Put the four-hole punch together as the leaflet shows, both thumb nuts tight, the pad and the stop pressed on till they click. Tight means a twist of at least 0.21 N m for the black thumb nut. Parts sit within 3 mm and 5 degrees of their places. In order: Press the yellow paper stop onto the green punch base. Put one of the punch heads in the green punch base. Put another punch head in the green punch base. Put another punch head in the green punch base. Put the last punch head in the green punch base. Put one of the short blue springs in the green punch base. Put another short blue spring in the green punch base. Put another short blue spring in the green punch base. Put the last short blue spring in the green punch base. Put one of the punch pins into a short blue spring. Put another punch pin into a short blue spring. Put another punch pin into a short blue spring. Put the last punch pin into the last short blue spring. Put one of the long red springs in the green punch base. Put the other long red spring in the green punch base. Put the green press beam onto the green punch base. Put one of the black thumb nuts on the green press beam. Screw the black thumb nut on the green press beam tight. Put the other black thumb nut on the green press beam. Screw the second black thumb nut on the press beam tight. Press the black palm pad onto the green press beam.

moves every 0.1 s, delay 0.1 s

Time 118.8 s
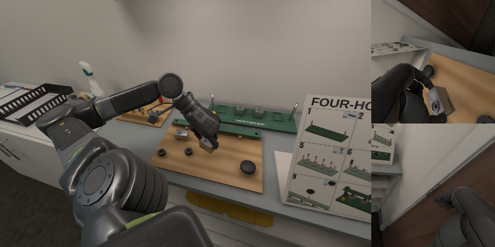C541 R611546186500600500589500546096t515488623i521606624m504606625r487607622l472604602e575547115 L512602345518596520425501566028t516484624i515425625m506456563r490459557l478459551e415569334 E562539

L509496520500480499500
L509497520501480499500r499498499
L509499519501481499500
L510499520501481499500
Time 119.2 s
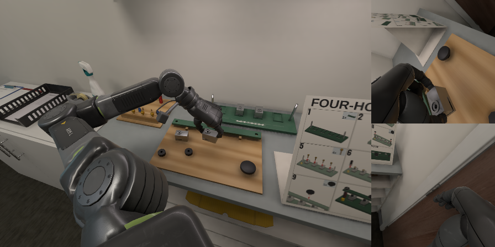C541 R612546186500600500589500546096t515488623i521606624m504606625r487607622l472604602e575547115 L515601354513596525409502541029t516484624i515425625m506455562r490457556l478458551e416568335 E562539

L509500520502481499500
L509500520502481499500e506499506
L509499520501481499500
L510499520501481499500
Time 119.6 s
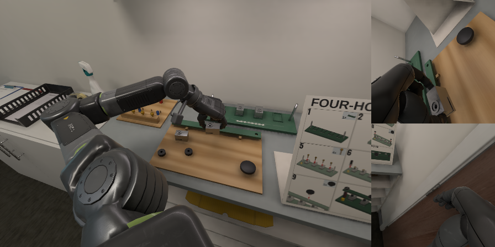C541 R612546186500600500589500546096t515488623i521606624m504606625r487607622l472604602e575547115 L518602362507596528401503517029t516484624i515425625m506455562r490457556l478458551e417567337 E562539

L510500520501480500500
L509500520501481500500
L509499520502481500500
L509499520502480499500
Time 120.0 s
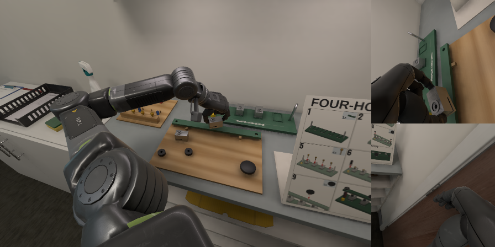C541 R612546186500600500589500546096t515488623i521606624m504606625r487607622l472604602e575547115 L522602371499595530401503487029t516484624i515425625m506455562r490457556l478458551e422564342 E562539

L509499520501481499500
L509499521501481500500
L510499521502481500500
L510500520502481500500
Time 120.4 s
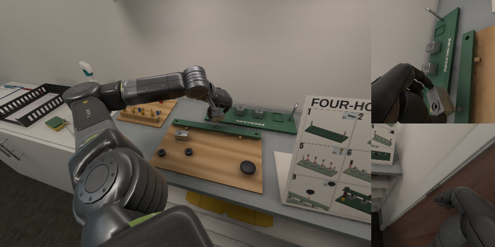C541 R612546186500600500589500546096t515488623i521606624m504606625r487607622l472604602e575547115 L525602380491595530409504459029t516484624i515425625m506455562r489457556l478458551e430560348 E562539

L509500520501480500500
L509499520501481500500
L509498520502481501500
L509499520502481501500
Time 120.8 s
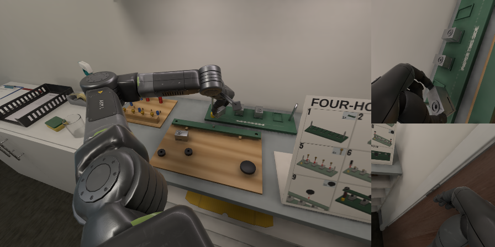C541 R612546186500600500589500546096t515488623i521606624m504606625r487607622l472604602e575547115 L529603389483594528424505435029t516484624i515425625m506455562r490457556l478458551e440556354 E562539

L509499520501481500500
L509499521501481500500
L510500522502481501500e533489509
L510501524502481501500e537489508
